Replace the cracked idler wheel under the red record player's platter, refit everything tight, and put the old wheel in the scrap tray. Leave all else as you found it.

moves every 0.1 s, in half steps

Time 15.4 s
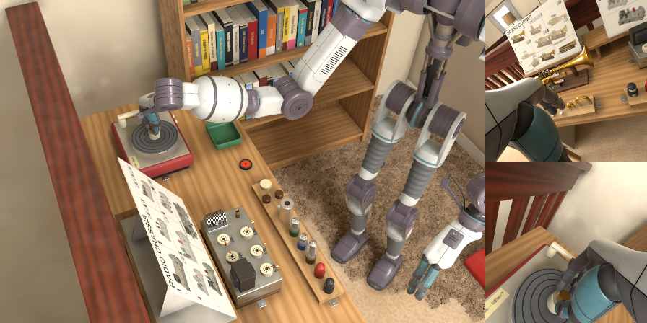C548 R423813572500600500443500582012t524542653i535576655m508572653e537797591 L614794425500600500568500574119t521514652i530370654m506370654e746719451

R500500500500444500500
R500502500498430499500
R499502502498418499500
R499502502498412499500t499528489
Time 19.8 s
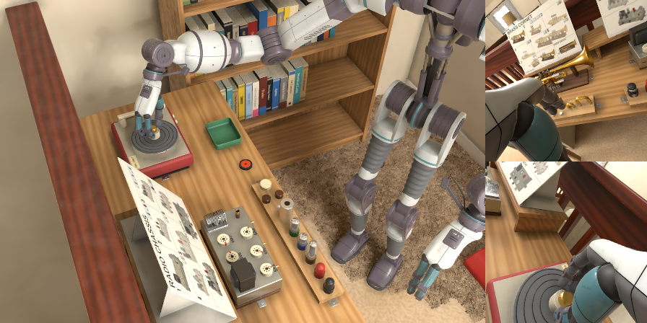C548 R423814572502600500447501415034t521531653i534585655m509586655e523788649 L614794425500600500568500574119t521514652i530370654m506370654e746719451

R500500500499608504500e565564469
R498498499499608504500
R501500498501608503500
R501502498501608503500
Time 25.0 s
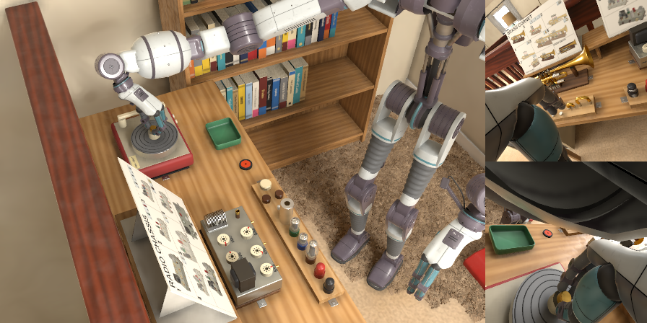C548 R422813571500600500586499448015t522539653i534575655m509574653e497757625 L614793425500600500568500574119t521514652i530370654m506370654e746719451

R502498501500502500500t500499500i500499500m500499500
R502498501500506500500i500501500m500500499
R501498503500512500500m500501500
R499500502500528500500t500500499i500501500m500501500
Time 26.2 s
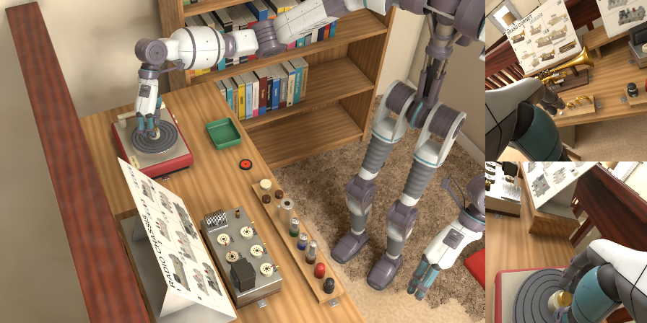C548 R423813572501600501464501407034t521531654i534584655m509585655e519782652 L614794425500600500568500574119t521514652i530370654m506370654e746719451

R500500500497602503500
R500502500499604504500e560560478
R501500498501606504500
R501500498501606503500
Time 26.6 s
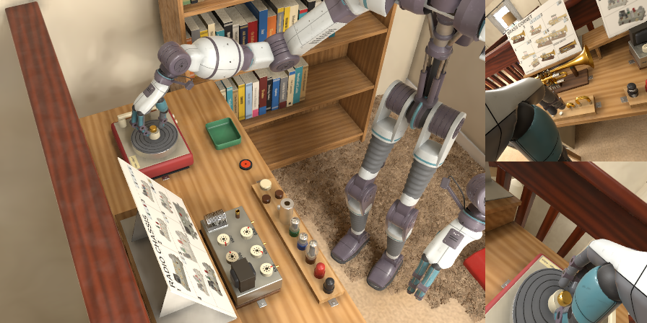C548 R423813572502600499410501457033t521531653i534585655m509585655e531794648 L614793425500600500568500574119t521514652i530370654m506370654e746719451

R501500498501606503500
R501500498503608503500
R501500498503608503500
R501498498504608501500
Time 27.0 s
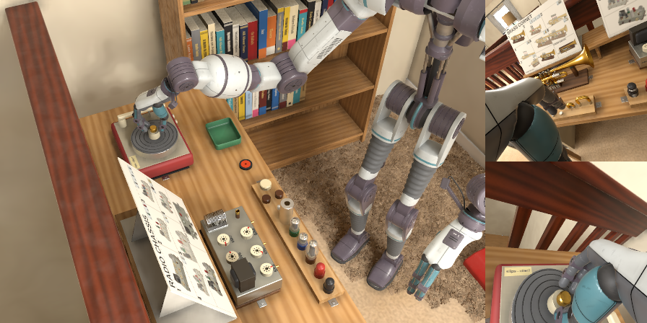C548 R422813572501600497405502532033t521531653i534585655m509585655e536801628 L614794425500600500568500574119t521514652i530370654m506370654e746719451

R501500498504606499500
R501498496506606500500
R501500498506602500500
R501498496506568500500e483470412
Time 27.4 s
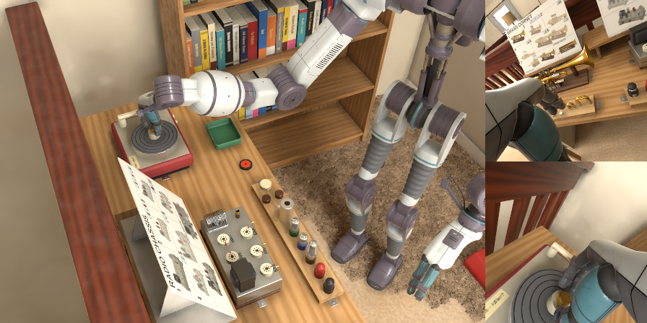C548 R422813572500600498451502587033t521531653i534585655m509585655e532797602 L614794424500600500568500574119t521514652i530370654m506370654e746719451

R501500496504528499500
hold
hold
R500498500502500501500t500502500i500498500m500498500
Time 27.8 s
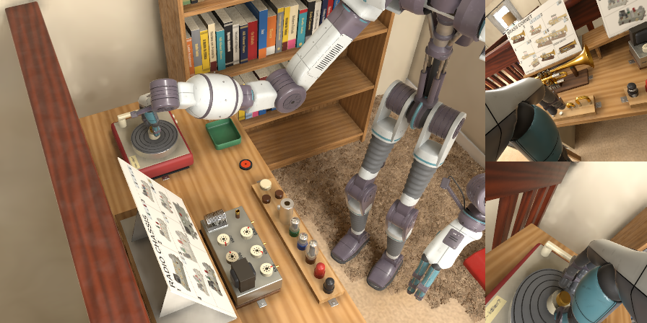C548 R423813572500600499456501590033t521531653i534584655m509585655e532795597 L614793425500600500568500574119t521514652i530370654m506370654e746719451

R500500500t500506500i500494500m500495500
Rm500494500
Rt500505500i500494500m500494500
Rt500505500i500494500m500494500
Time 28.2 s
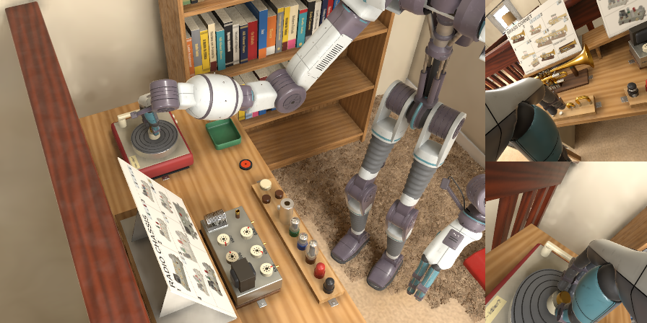C548 R423813572500600500456500590020t521537654i534577655m509577655e532795597 L614794424500600500568500574119t521514652i530370654m506370654e746719451

Rt500500499i500494500m500494500
Ri500494500m500494500
Ri500499499m500497499
Rt500508499i499497499
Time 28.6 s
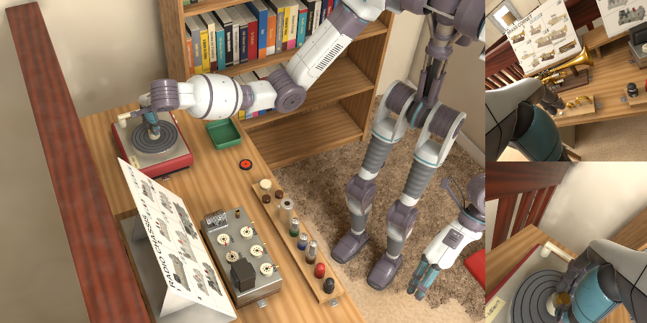C548 R423813572500600500456500590018t521536653i534574655m509573655e531795597 L614794425500600500568500574119t521514652i530370654m506370654e746719451

Rt501515497i499495498m499497498
R501500498500498500500i499494498
R500500500500480500500t501512497m500496498
R499500502500456500500i498493498
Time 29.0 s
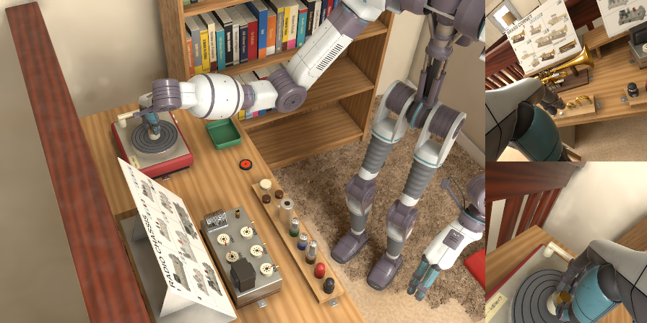C548 R423813572500600500447500585015t521539653i534574655m509573654e532796599 L614794424500600500568500574119t521514652i530370654m506370654e746719451

R499500502500428500500
R498500499498406499500t502512497i498492498m500495498
R498500499498394499500t502514496i499491497e519522620
R500500500498392499500t502515496m499494497
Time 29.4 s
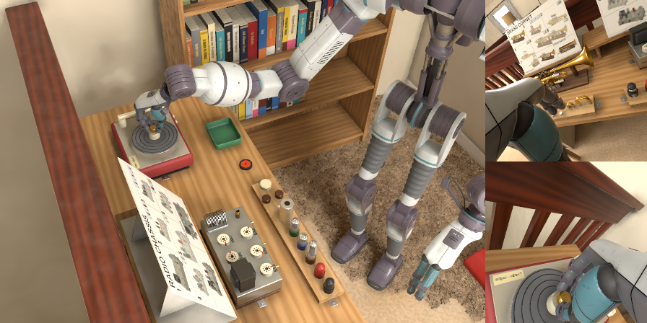C548 R423813572501600501410500543015t521539653i534574655m509573654e536801618 L614794425500600500568500574119t521514652i530370654m506370654e746719451

R500500500498392499500
R499500497496392499500
R499500497496392499500i498491497
R501500498496392499500
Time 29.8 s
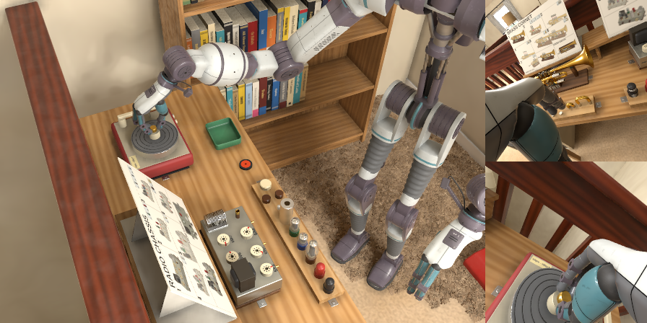C548 R423813572500600502409501458014t521539653i534574655m508573654e534798641 L614794425500600500568500574119t521514652i530370654m506370654e746719451

R500500500497392497500
R500500500497392497500e446442549
R501500498497392497500
R501500498497392497500
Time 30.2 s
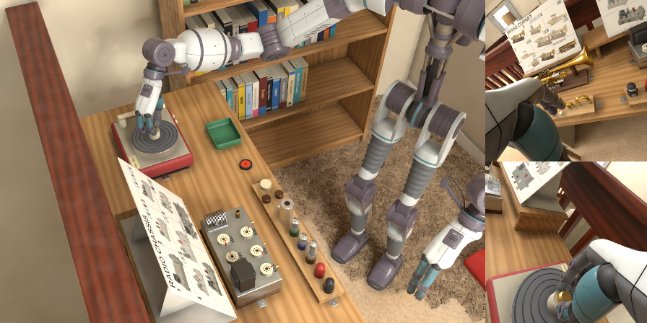C548 R422813572499600502466501406014t522539653i534574655m508573654e523786652 L614794425500600500568500574119t521514652i530370654m506370654e746719451

R501500498497392495500e426432469
R500500500499392496500
R500498500499392496500
R500498500501394498500
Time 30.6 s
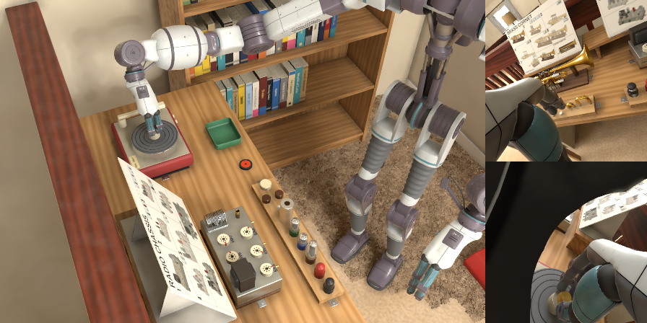C548 R422812572500600499542500409014t522539653i534574655m508572654e507771643 L614794425501600500568500574119t521514652i530370654m506370654e746719451

R500498500501394498500
R502496501503398499500
R499494502503432499500
R499496502504472499500
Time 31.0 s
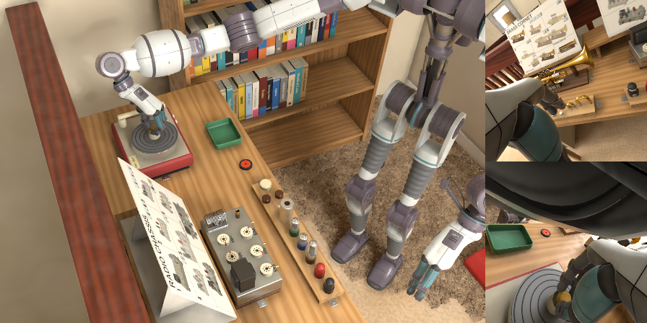C548 R422812571500600498585499448014t522539653i534574655m508572654e497757627 L614794424501600500568499574119t521514652i530370654m506370654e746719451

R501496503
hold
Rt500512497i498492498m500496499
Rt500505499i499497499m500498499
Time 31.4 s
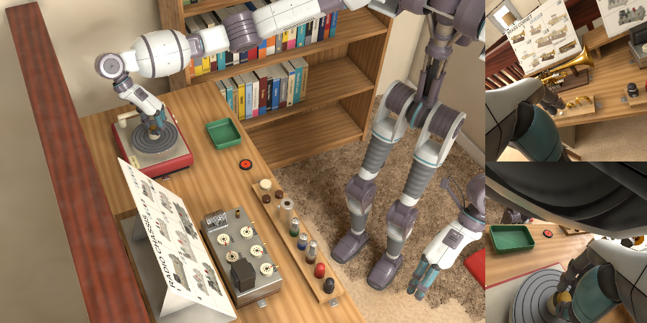C548 R422812571500600500586499449014t521539653i534574655m508573654e496756626 L614794424500600500568500574119t521514652i530370654m506370654e746719451

Rt501500500i500501500m500500499
Rt501499500
Ri500501500m500501500
Rt500499500i500501500
Rt500498500i500503500m500502500
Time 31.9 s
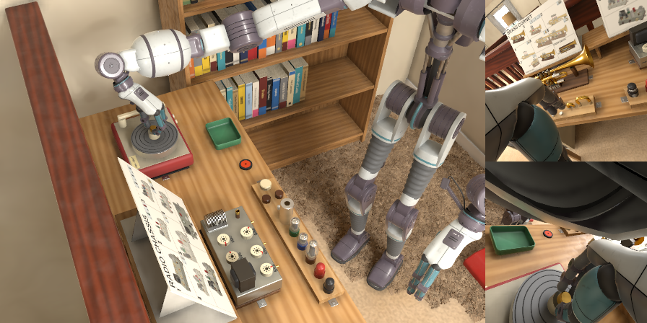C548 R422812572500600500586500449018t522537653i534576655m508575654e496756626 L614794424500600500568500574119t521514652i530370654m506370654e746719451

Rt500494500i500507500m500507500
Rt500493500i500509500m501511500
Rt500496499
Ri500503499m501504500
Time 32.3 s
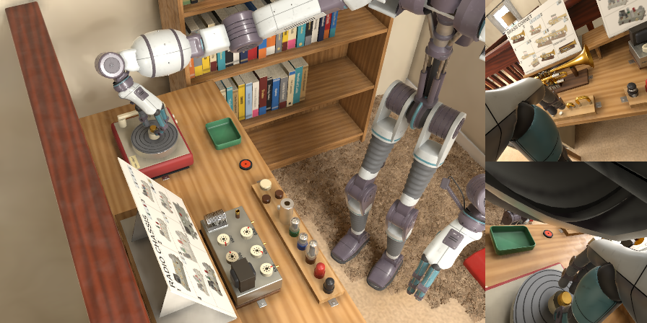C548 R422812572500600500586500448034t522531653i534585655m509585654e496756626 L614794425500600500568500574119t521514652i530370654m506370654e746719451

Rm500500501
Rm500499500
R500500500500504500500t500500501
R500500500500510500500
R500502500500526500500e507508536
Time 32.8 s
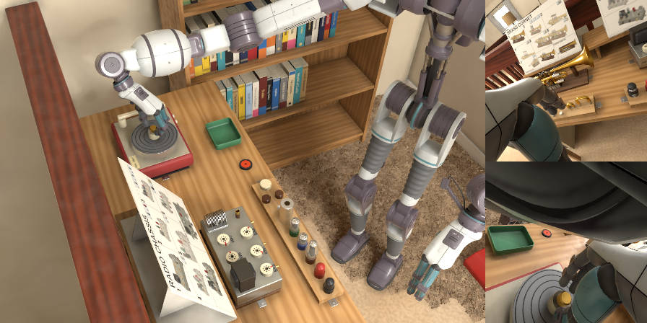C548 R422812572500600500584500446034t522531653i534585654m509585654e496757627 L614794424500600500568500574119t521514652i530370654m506370654e746719451

R500502500500546500500
R499502502498572499500
R502502501497594501500
R501502503497604501500
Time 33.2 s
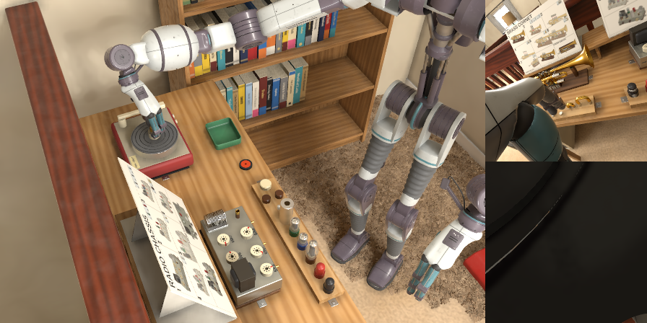C548 R422812572501600501549501413034t522531654i534585654m509585654e502765641 L614794424500600500568500574119t521514652i530370654m506370654e746719451

R502500501497606503500
R502500501497604503500
R503500499495602503500e575566554
R500500500495600503500
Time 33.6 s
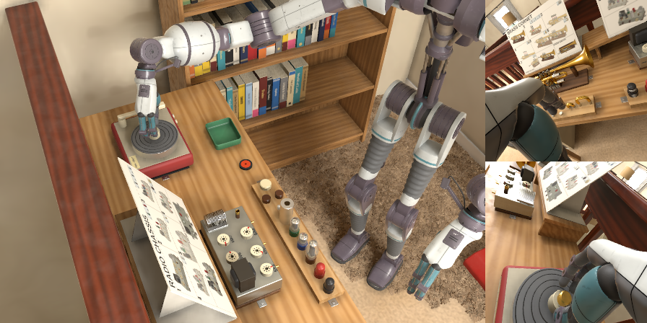C548 R422812572501600502485502401034t522531654i534585654m509585654e516777657 L614794425500600500568500574119t521514652i530370654m506370654e746719451

R500502500497600503500e563562513
R500500500499600504500
R503502499501600504500
R501498498501602504500e541556442
